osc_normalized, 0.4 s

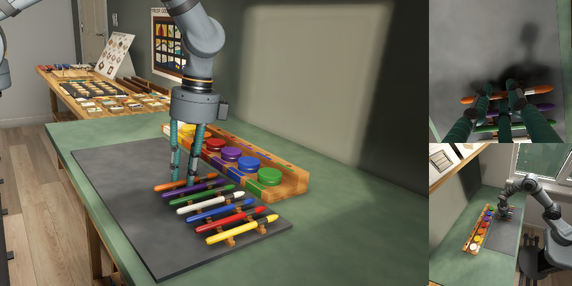R 515 -154 829, -10 1 -99, 87 49 -9, 30. Base. Camera 183 -732 1158, 54 77 -34, 83 -56 5

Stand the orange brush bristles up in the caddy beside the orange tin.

[0.000, 0.000, -0.002, 0.000, 0.000, 0.000, 1.00, 0.000, 0.000, 0.000]
